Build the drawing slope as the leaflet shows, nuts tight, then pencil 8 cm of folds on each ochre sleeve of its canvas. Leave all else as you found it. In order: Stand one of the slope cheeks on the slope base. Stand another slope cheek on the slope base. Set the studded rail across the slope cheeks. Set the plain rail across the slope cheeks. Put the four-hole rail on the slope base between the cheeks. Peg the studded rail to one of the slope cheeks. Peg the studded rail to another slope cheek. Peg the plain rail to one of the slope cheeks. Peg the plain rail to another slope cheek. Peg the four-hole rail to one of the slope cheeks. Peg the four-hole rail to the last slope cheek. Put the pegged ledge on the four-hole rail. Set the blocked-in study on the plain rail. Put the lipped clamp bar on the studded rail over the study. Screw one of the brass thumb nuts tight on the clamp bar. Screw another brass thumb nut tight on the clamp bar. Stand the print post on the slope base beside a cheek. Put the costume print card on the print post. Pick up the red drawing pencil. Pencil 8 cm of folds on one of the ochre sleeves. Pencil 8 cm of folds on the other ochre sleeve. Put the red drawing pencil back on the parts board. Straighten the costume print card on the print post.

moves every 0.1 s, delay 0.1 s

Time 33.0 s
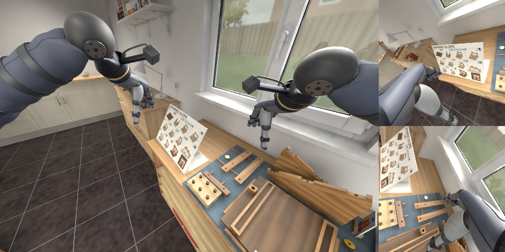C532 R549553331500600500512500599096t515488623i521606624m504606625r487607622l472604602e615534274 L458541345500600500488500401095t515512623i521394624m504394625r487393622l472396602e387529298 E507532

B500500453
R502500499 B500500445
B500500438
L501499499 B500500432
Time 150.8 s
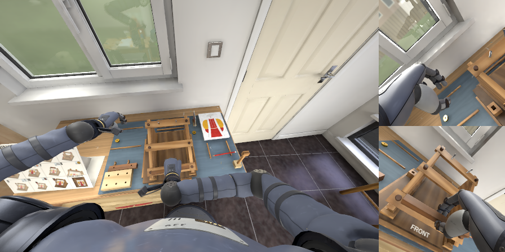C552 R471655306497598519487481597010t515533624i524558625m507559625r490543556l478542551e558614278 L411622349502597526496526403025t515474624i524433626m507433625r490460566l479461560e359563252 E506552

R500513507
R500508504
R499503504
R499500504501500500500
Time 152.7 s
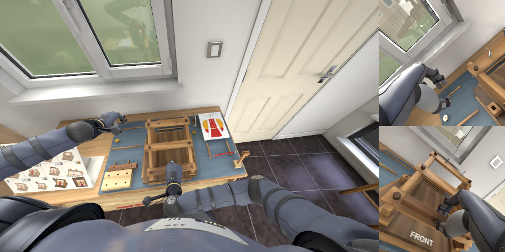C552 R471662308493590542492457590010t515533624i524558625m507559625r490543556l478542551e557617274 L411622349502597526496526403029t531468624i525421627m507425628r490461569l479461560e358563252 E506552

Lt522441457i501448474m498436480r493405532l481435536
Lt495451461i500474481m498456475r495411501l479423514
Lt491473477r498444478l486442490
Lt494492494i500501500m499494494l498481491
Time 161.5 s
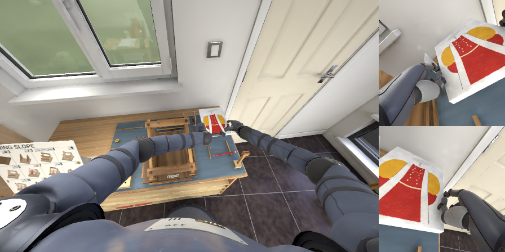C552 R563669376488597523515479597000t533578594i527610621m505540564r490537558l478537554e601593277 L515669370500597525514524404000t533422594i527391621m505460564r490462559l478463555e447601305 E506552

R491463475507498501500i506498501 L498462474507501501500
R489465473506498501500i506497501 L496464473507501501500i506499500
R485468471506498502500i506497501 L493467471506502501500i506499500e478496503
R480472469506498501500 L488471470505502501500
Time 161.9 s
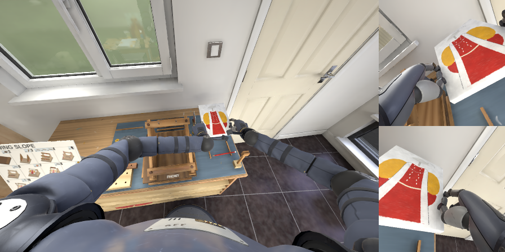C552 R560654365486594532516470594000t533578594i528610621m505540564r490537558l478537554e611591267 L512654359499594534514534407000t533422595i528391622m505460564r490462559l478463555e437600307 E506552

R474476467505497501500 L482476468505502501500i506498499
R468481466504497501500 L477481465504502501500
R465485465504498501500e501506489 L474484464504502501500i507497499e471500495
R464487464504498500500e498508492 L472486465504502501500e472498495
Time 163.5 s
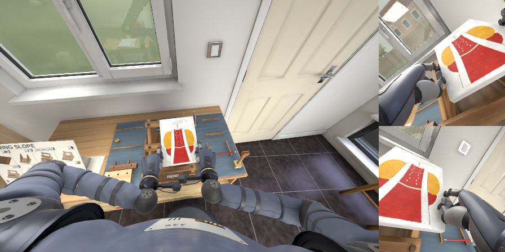C552 R503644318484586548516454587000t533578594i528611621m505540564r490537558l478537554e586618255 L454645311496587549513549414000t533422594i528390621m505460564r490462559l478463555e382595279 E506552

R465509491e470512502 L473508493
R474508497e478507503 L482507498
R485504499i507496501e489503503 L493503500i509498498
Re497500502 Li508499499
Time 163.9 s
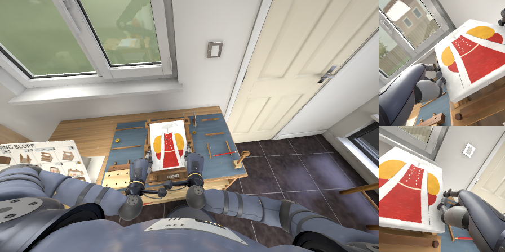C552 R493647316484586549517454587000t533578594i528610621m505540564r490537558l478537554e577622255 L445648309496587549513549414000t533422595i528391622m505460564r490462559l478463555e376589275 E506552

Li509499498
Ri508497500 L504498500501502500500i509499498
Li509498498
hold
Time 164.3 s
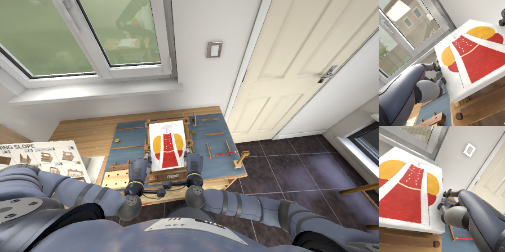C552 R493648316484586549516454587000t533578594i529610621m505540564r490537558l478537554e576622255 L444648310496587550513550414000t533422595i529391621m505460564r490462559l478463555e375589275 E506552

hold
hold
hold
R495508500500498500500i507496501 L503506504500503501500
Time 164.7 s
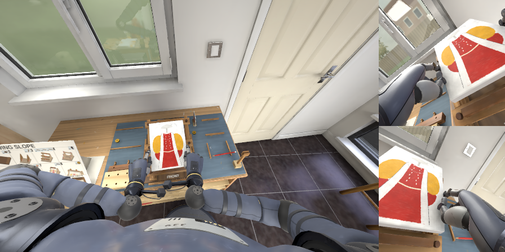C552 R493648316484586548517454587000t533578594i529610621m505540564r490537558l478537554e576622255 L444648310496587550513550414000t533422595i529390621m505460564r490462559l478463555e375589275 E506552

R494516503500499500500 L502514509500504501500i508499499
R494519506 L502517510
R494517507 L503517509
R495514505 L504515507
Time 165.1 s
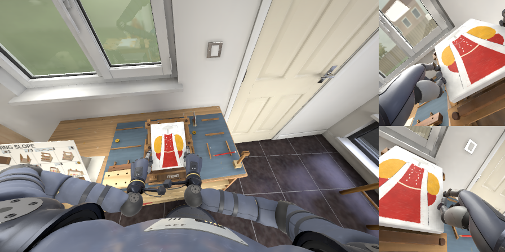C552 R493655319485586549518454587000t533578594i529609621m505540564r490537558l478537554e575623255 L444655313496587550512550414000t533422595i529390621m505460564r490462559l478463555e377590275 E506552

R495512504i507497501e498499506 L504511505
R495509503 L504508504t500499500
R495507502i507497501 L503507504i508499500
R495506501 L503505503
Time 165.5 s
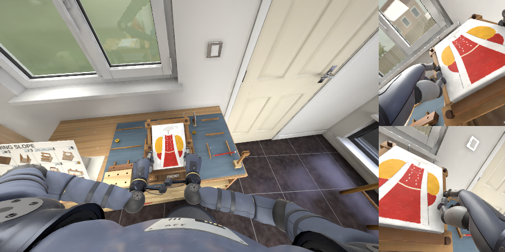C552 R492660321484586549518454587000t533578594i529609622m505540564r490537558l478537554e574623256 L443660315496587550512550414000t533422595i529389621m505460564r490462559l478463555e378592276 E506552

R495504500 L504503502t500501500
R496502498i507498500 L505502499t500501500i508499499
R496501496 L505501497i508498498
R499501496i507498500 L502500497
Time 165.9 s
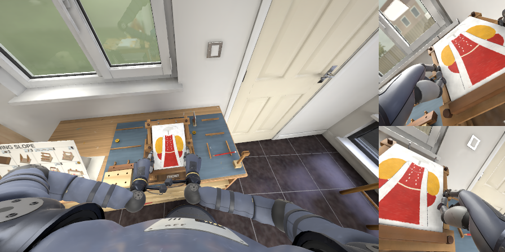C552 R492661321484586549518454587000t533578594i529611621m505540564r490537558l478537554e573623256 L443661315496587550512550414000t533422595i529389622m505460564r490462559l478463555e378593276 E506552

R501500497 L499499498i508499499
R503498498i506496501 L497497498i507499499
R504495497i504496501 L496494496e495492501
R505488494i504496501 L497487493
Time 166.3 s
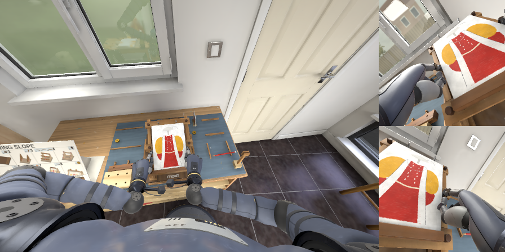C552 R494660320484586548517454587000t533578594i534610621m505540564r490537558l478537554e576622255 L442660314497587550511550414000t533422595i534388621m505460564r490462559l478463555e377591275 E506552

R505479490i500497501 L498477490i502499499
R507464490497499500500i499499500e512495503 L496463489498501500500i500500499
R509455492495499499500i495502500e511493508 L494455490495500500500i495502501
R507469495i495503499e506495506 L495469494496500500500i493502501
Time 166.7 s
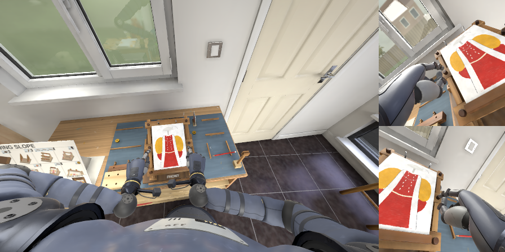C552 R497646317483588545515457589000t533578594i533607622m505540564r490537558l478537554e580620256 L440646310497589546510546412000t533422595i535388620m505460564r490462559l478463555e370582273 E506552

R503490499i496503499
hold
hold
Ri499500500 L500500500
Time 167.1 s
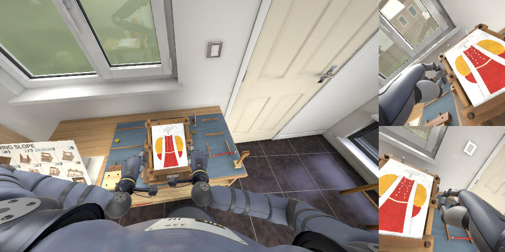C552 R498644316484588544515458589000t533578594i529610621m505540564r490537558l478537554e581620256 L439643309497589545510545411000t533422595i529390621m505460564r490462559l478463555e369580272 E506552

hold
Lt500501502m500500501
Lt499515515i498501501m500502512
Lt493547531i496503503m500490540r500500502
Lt488574528i495505503m500459557r500499503l501499502
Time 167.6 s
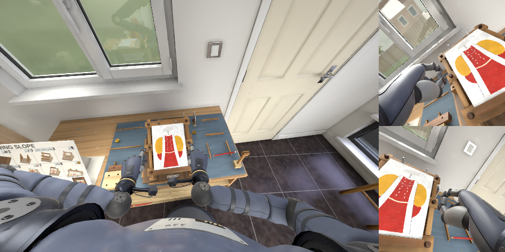C552 R497644316484588544515458589000t533578594i529610621m505540564r490537558l478537554e581620256 L439643309497589545510545411000t532430603i528390622m505462571r490462559l478463555e369580272 E506552

Lt486567515i496504502m501435546r500498506
Lt488548499i498502501m501443521l501500502
Lt493524495
Lm500490499l500500501
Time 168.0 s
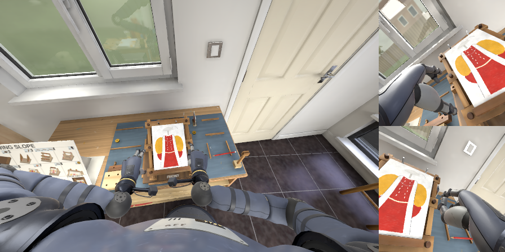C552 R497644316484588544515458589000t533578594i529610621m505540564r490537558l478537554e581620256 L439643309497589545510545411092t517505625i524394624m506399626r490461565l479462557e369580272 E506552

Lm500497500r500499501
hold
Ll501499501
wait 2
Rt500498503m500500501 Ll500499501
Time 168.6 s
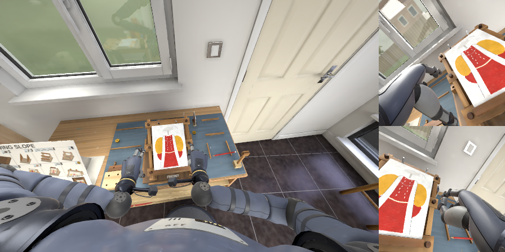C552 R497644316484588544515458589000t533578594i529610621m505540564r490537558l478537554e581620256 L439643309497589545510545411095t515512623i524394624m506394625r490460566l479461559e369580272 E506552

Rt498485516i499499502m500499513r500501501
Rt493453531i497497502m500510540r500501503l501501501
Rt488426528i496496503m500541557l501501503
Rt486427513i496496502m501564546r500502505
Rt488451499m501556521r500501504l500501504
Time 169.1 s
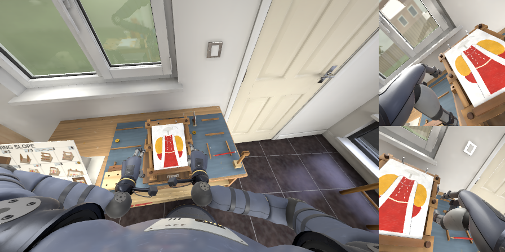C552 R497644316484588544515458589046t525523628i525607623m506561616r490538561l478538556e581620256 L439643309497589545510545411095t515512623i524394624m506394625r490460566l479461559e369580272 E506552

Rt493477495m500531503
Rm500511499r500500502l501500501
Rr500501501l501501501
Rr500501501
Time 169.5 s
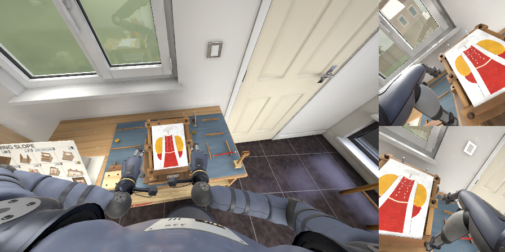C552 R497644316484588544515458589096t516488623i524605624m506606625r490539565l479539559e581620256 L439643309497589545510545411095t515512623i524394624m506394625r490460566l479461559e369580272 E506552

Rr500501501
hold
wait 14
R511487507494496497500t499511501i500493501m500493500 L492513505495498500500t500488502i500507501m500507500
R523474514489491494500t499517501i500488501m500488500 L483526511489497500500t500482502i500512501m500512500
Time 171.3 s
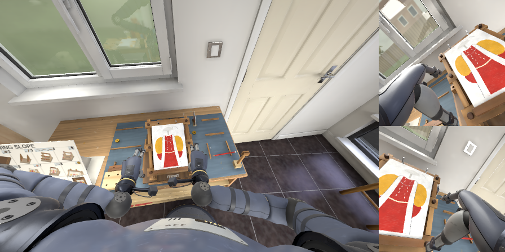C552 R499642317485590541512461591096t515490623i524604625m506605625r490540566l479539560e583618258 L438646310497590543511543410095t515510623i523396625m506395625r490460566l479461559e369580272 E506552

R533474520488488493500i500489500m500488500e537469524 L475529513485498500500i500513501m500512500
R540481524488487493500t500513500i500494499m500488500e543461522 L471526513484498499500t500489500i500511500m500512500
R544485525487487493500t500507500i500492499m500488500e545457516 L470524511484498499500t500496500i500511500m500512500
R546488525488486494500t500508500i500489500m500488500e543454510 L471522511484499498500t500494500i500509500m500511500
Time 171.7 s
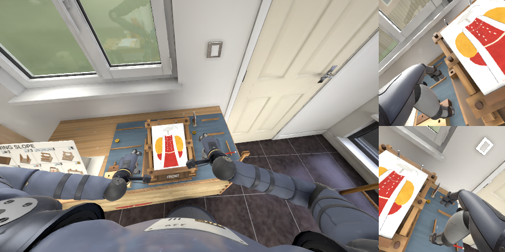C552 R513634324488597523494476597069t515507624i523592626m506591625r490540566l479539560e596607265 L428657314496597523514524404068t515493625i523410626m506409625r490460566l479461559e366573271 E506552

R548491525489486494500t500506500i500489500m500494500 L473521512484500498500t500488499i500503500m500503500r500500499l500500499
R549493525489487495500i500496500m500495500 L476521512484501498500t500498500i500502500m500502500r500500501l500501500
R549497524490487496500t501500500m500499500 L480521512484501497500t500495499i500505499m500505499r500500499l501500500
R550501523491487496500t501507500i500497500m500495500r500500499l500500499 L483519511485501497500t500503500i500502500m500502500r500500501l500500501
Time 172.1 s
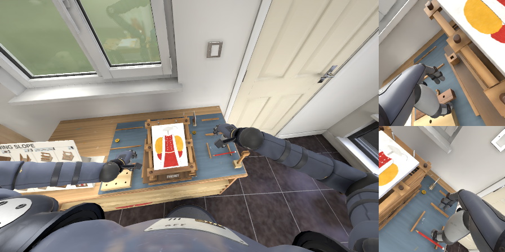C552 R535630335494600505472494596052t515514624i523581626m506581625r490540566l479539560e613588267 L416667319499600499514499401054t515486624i523417626m506416625r490460566l478461559e363567270 E506552

R551504519493488497500t500501500i500497500m500498500r500500501 L490511506491501499500
R551507515494488497500t500507500i500496500m500496500r500500499
R552509511496487497500t499498500i500499500m500501500r500500501 L500500499
R553508510497488498500m500501500l501500501
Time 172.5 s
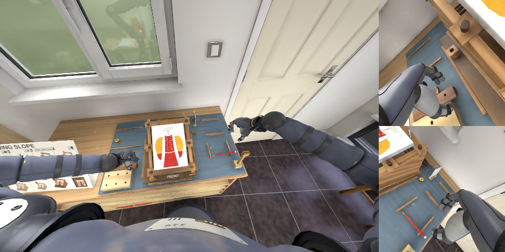C552 R560633343500600493452506588044t515518624i523578626m506577625r490540566l478539559e622574263 L413671320501599488513488402054t515488624i523418626m506418625r490460566l478461560e364566271 E506552

R554506510498488499500i500501500 Ll501500500
R553505511499488499500
R553505510500489499500t500499500
R553504510502490500500
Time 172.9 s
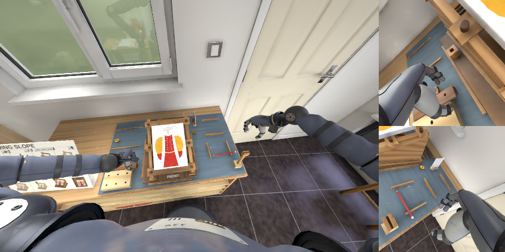C552 R584635347503600492438508578049t515515624i523579626m506579625r490540567l479539560e624571260 L413671320501599488513488402054t515488624i523418626m506418625r490460566l479461560e364566271 E506552

R553504509503490501500e500499500
R552505509504491501500e498501504
R547506509505492502500e496504506
R538507507504494502500
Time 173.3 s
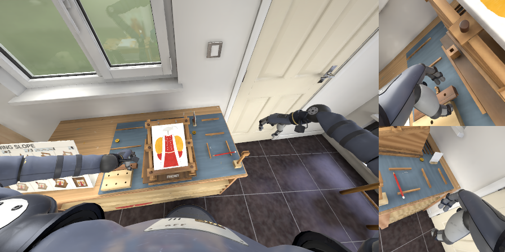C552 R604637351501600497429503571049t515515624i523579626m506579625r490540567l479539560e624572260 L413671320501599488513488402054t515488624i523418626m506418625r490460566l479461560e364566271 E506552

R522505504503497501500
hold
hold
R500499500
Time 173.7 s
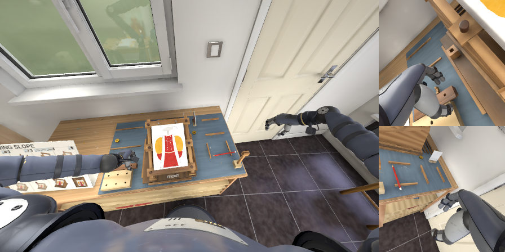C552 R612639353499600501426499568049t515515624i523579626m506579625r490540567l479539560e622574262 L413671320501599488513488402054t515488624i523418626m506418625r490460566l479461560e363566271 E506552

hold
hold
hold
hold
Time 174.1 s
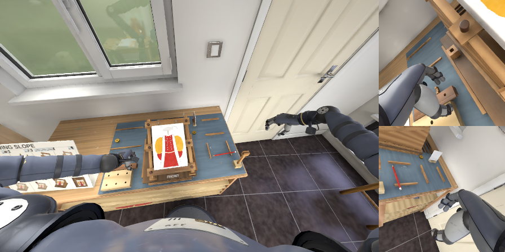C552 R613639353500600501426500568049t515515624i523579626m506579625r490540567l479539560e622574262 L413671320501599488513488402054t515488624i523418626m506418625r490460566l479461560e364566271 E506552

L500513500499500499500t500492500i500508500m500508500
L499525500498501498500t500488500i500512500m500512500e507510511
L499523500498501499500t500488500i500512500m500512500
L500513501t500490500i500506500m500505500
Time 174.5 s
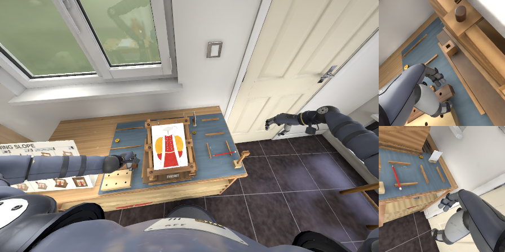C552 R613638353500600501426500568049t515515624i523579626m506579625r490540567l479539560e622574263 L413678320502599486512486402037t515480624i523427626m506427625r490460566l479461560e365568274 E506552

L500506499t500497500i500503500m500505500
Lt500495499i500505499m500504499r500500499l500500499
Lt502480494i499512497m500511496r500500497l500500498
Lt503467487i498518494m499516493l500500497
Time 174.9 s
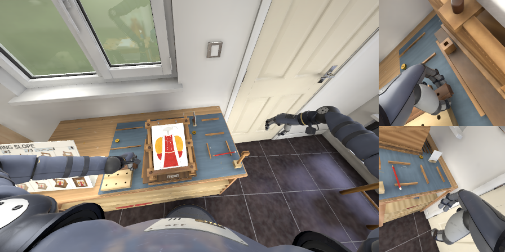C552 R612639353500600501426500568049t515515624i523579626m506579625r490540567l479539560e622574263 L413680320502599486512486402029t515475624i524431626m506431625r490460565l479461559e366570275 E506552

Lt503470489r500500497l501500497
L500500500i498518495m499516494r500500497
Lt503472490i498517495r500500497l501499498
Lt503473491m500515495r500500497l500500498
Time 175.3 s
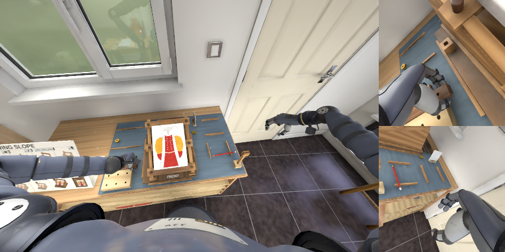C552 R612639353500600500426500568049t515515624i523579626m506579625r490540567l479539560e622574262 L413680320502599486512486402028t515475624i524432625m506431625r490460562l479461556e366570275 E506552

L500498500t502475492i498515496m500514495r500500497l500500498
L500496500t502477493i498514497m500512496l500500498
L500492500t502479494i498513497r500499497l500499498
L500489500t502481494i499512497m500511496l500499498
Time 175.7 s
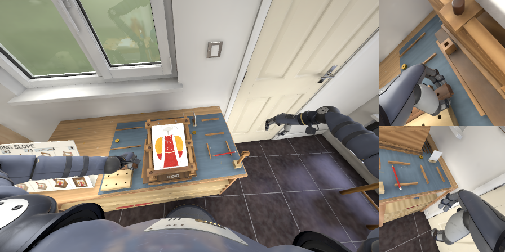C552 R613639353500600500426500568049t515515624i523579626m506579625r490540567l479539560e622574262 L413678320502599486512486402028t515475624i523431626m506431625r490460559l479460553e366569274 E506552

L500485500t502482495i499511497m500510496
L500483499t502484496i499510497m500509497r500499499l500499499
L500483499t502483496l500499499
L500486500t502482495r499499499
